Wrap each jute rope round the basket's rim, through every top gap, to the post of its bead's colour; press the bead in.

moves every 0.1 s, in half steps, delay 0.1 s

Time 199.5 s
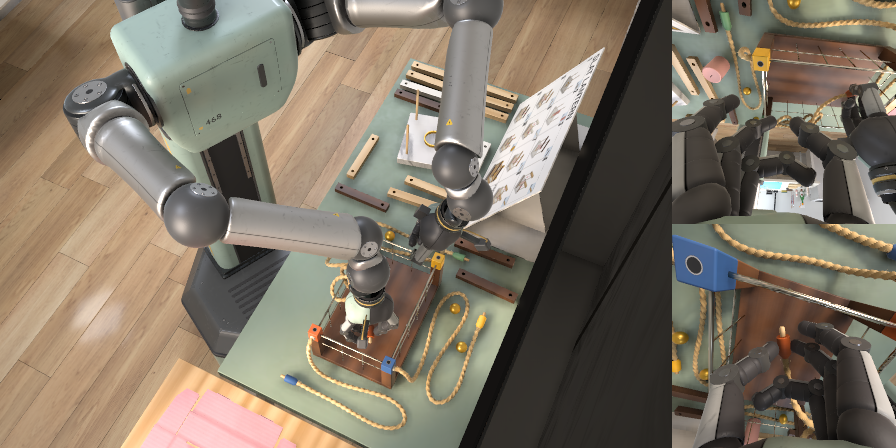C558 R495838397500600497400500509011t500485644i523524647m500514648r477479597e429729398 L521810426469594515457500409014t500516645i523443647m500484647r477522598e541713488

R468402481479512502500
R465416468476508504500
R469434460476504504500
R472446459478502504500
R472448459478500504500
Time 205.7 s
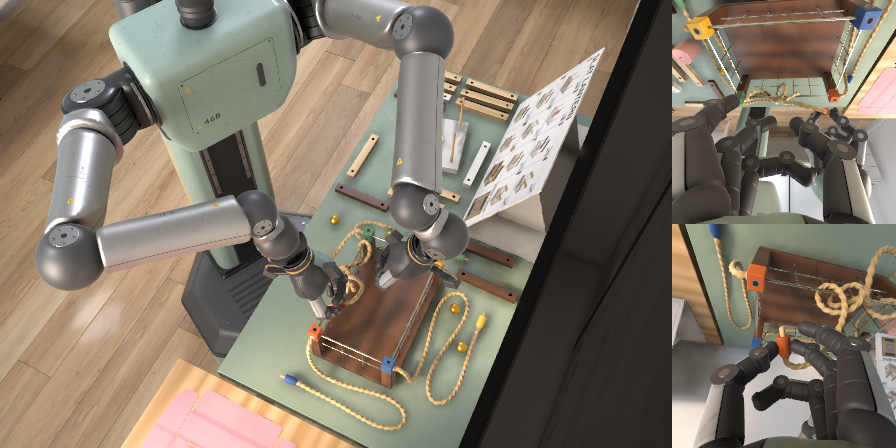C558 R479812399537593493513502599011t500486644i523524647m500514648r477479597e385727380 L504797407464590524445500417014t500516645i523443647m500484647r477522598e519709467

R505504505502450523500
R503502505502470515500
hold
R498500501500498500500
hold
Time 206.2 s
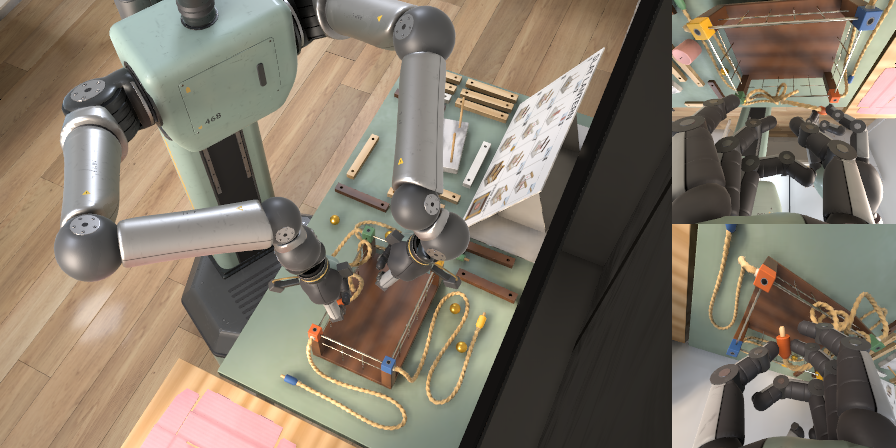C558 R480814400524597504484499599011t500486644i523524647m500514648r477479597e393724382 L504797408464590524445500417014t500516645i523443647m500484647r477522598e519709467

hold
R499498502
hold
R501498502
R501498502
hold
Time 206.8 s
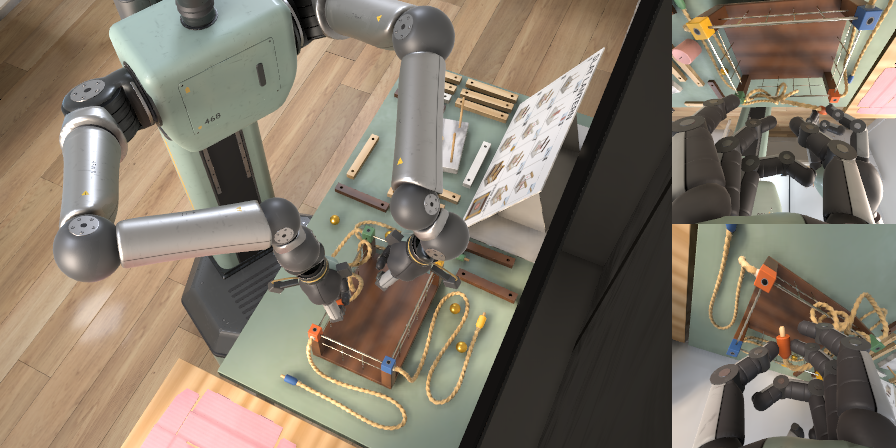C558 R480814400524597504484499599011t500486644i523524647m500514648r477479597e393724382 L504797408464590524445500417014t500516645i523443647m500484647r477522598e519709467

hold
L491512502502470507500
L485526500504440516500
L487532501505428518500
L488530499503428518500
L484528500503428518500
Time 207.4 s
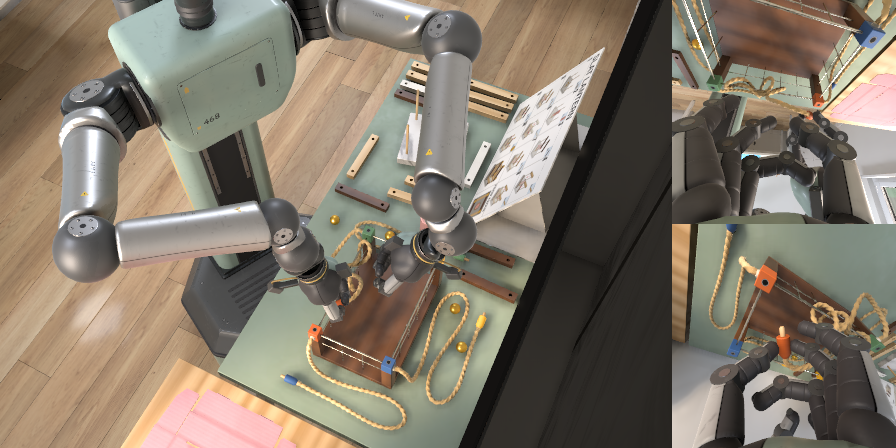C558 R480814400524597504484499599011t500486644i523524647m500514648r477479597e393724382 L501802407450586511477499403014t500516645i523443647m500484647r477522598e535720475

L478526498503430518500
L467526493503448513500
L458526488502468509500
L456522488501486504500
L461518489
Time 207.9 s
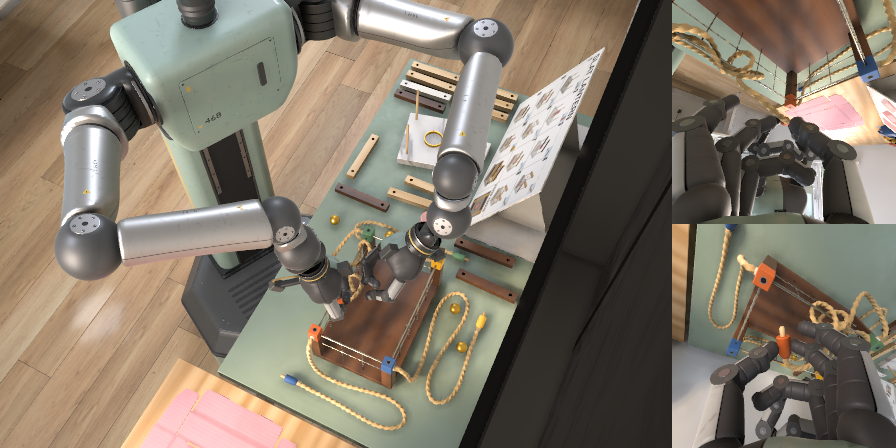C558 R481814400524597504484500599011t500486644i523524647m500514648r477479597e393724382 L494810404441579484529502404014t500516645i523443647m500484647r477522598e550740490

L477510494
hold
hold
hold
Lt500494500m500508500
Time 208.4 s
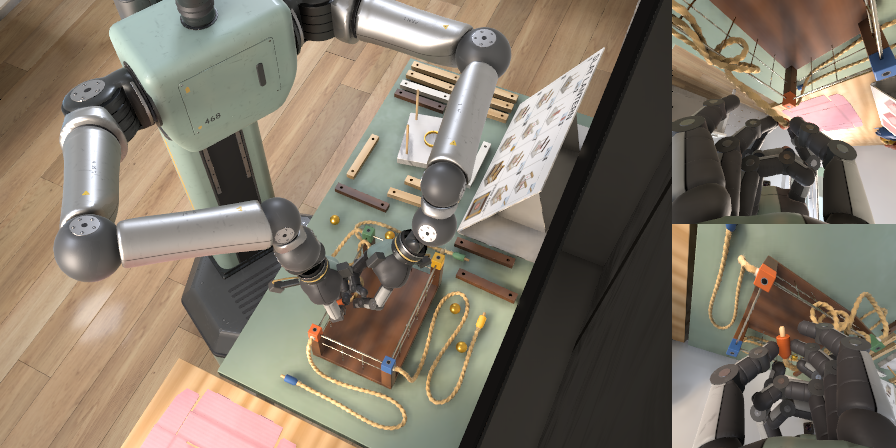C558 R480814400524597504484499599011t500486644i523524647m500514648r477479597e393724382 L489812403440579483531503405014t500516645i523443647m500484647r477522598e549743489

L498498501m500512498
hold
hold
Lm500505498
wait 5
Rt500492500m500506500
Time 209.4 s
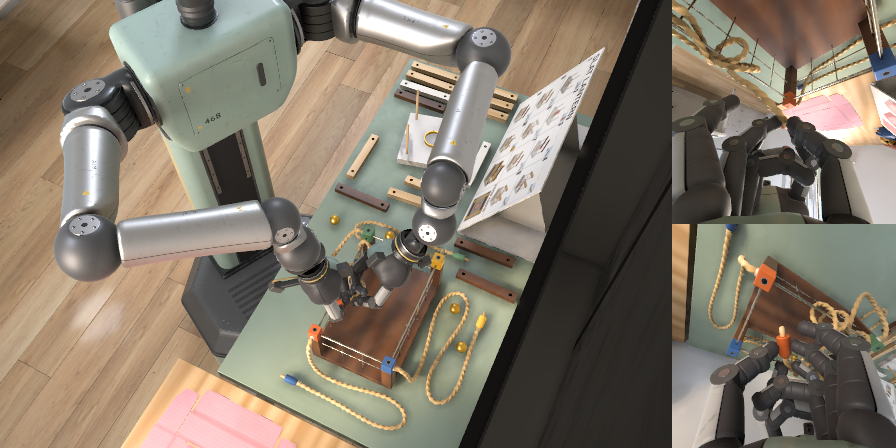C558 R480814400524597504484499599011t500486644i523524647m500514648r477479597e393724382 L489812403440579483530503405004t500512646i523443647m500491647r477522598e549742489

Rt500491500
Rt500491499m500505499
Rt500493500m500505500 Lt500498499
Rt500497501m500502499
Rt500500501
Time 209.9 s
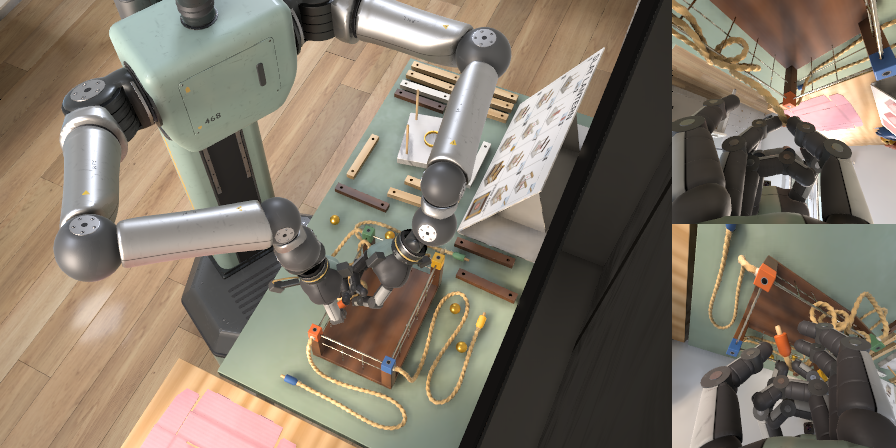C558 R480814400524597504484499599026t500477643i523524647m500520648r477479597e393724382 L489812403440579483530503405003t500512646i523443647m500491647r477522598e549742489

Rt500501501
Rt500501501
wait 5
R498498501
hold
hold
R475480501498506499500 L505502497498504499500
R449468503496514499500 L513508491496512499500
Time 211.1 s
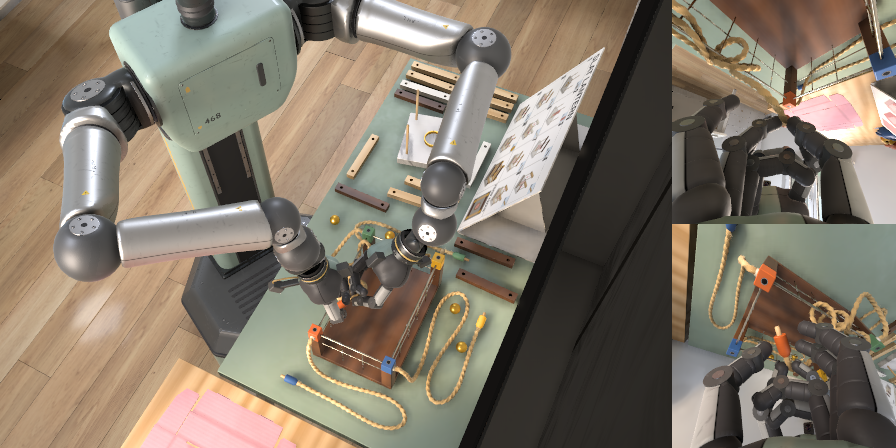C558 R480813400524597504484500599026t500477645i523524647m500521647r477479597e393724382 L489812402440578483530503405003t500512646i523443647m500491647r477522598e549742489

R436490514493534496500 L510522486492530498500
R434526528489554495500e476504496 L502538484486546498500
R433542531489564495500 L501546482484552498500
R440544531489564495500 L503546482484554498500
R458554524491546495500 L498542485484554498500
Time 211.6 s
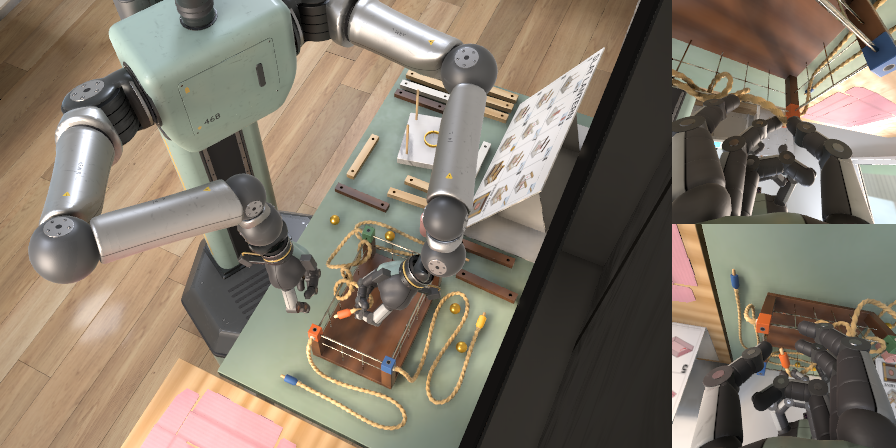C558 R463816404525596485526508596026t500477645i523524647m500521647r477479597e384724381 L492821398438578497495493400003t500512646i523443647m500491647r477522598e542741477

R479568517494526498500 L491542487484552498500
R496576507498512499500 L489540489484550498500
R503574505e526548497 L488538491484546498500
R503546503 L493522496490528499500
hold
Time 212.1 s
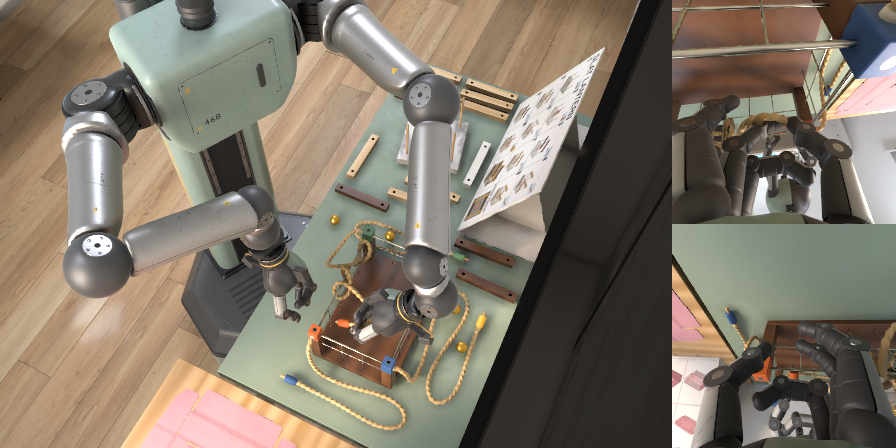C558 R460835407523595477543511589026t500477645i523524647m500521647r477479597e393734380 L490833395441580515452480415003t500512646i523443647m500491647r477522598e524741460

L498498506498502499500
hold
R499498502
hold
L502500501
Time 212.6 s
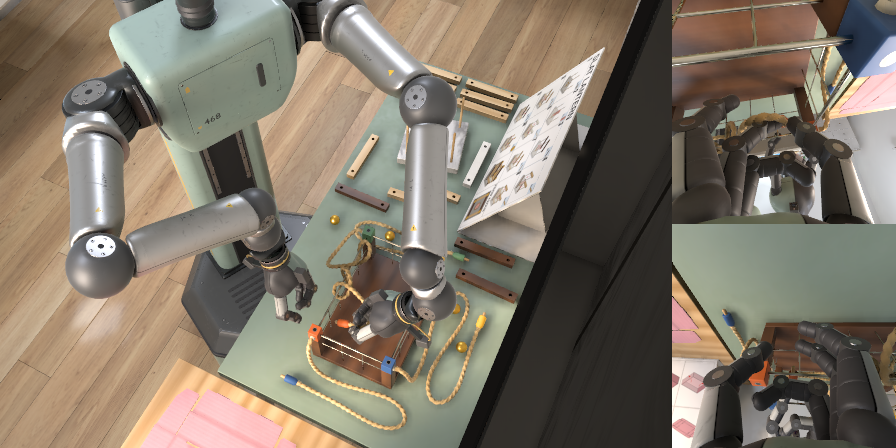C558 R460835407524595477543511590026t500477645i523524647m500521647r477479597e394735380 L489833395442580515450479416003t500512646i523443647m500491647r477522598e522741459

hold
R501498502
hold
hold
hold
R501504502499502498500 L480500511
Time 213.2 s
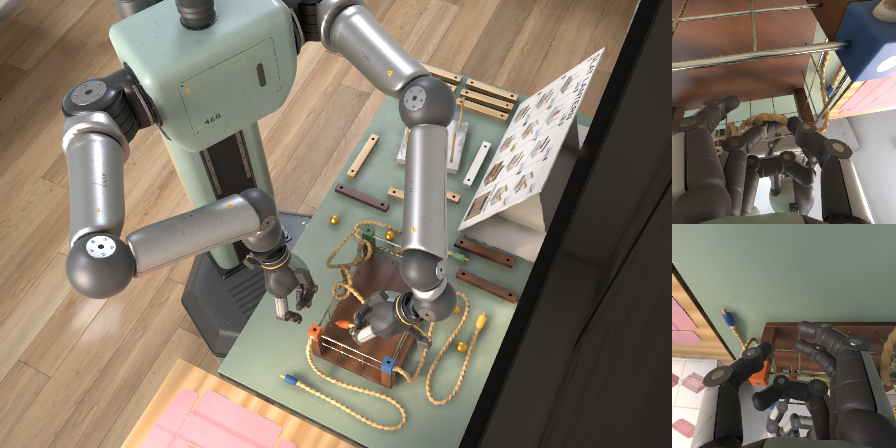C558 R460835407524595478543510590026t500477645i523524647m500521647r477479597e394735380 L490833395442580515450479416003t500512646i523443647m500491647r477522598e522741458

R505510504495504495500 L462502519501500502500
R507512504495506495500 L455510521
R510510503495506496500 L458516517503500505500
R517508498495504496500 L462518519503500505500
R522508494 L465518522503500505500
